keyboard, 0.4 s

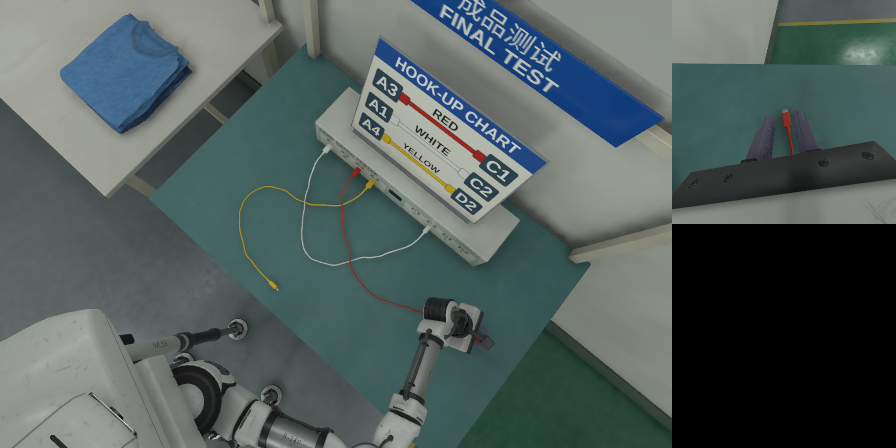R 382 1100 -65, 64 71 -30, -41 -2 -91, 28. Base. Camera 1141, 0 98 22, 100 0 0

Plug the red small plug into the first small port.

> f1 s1
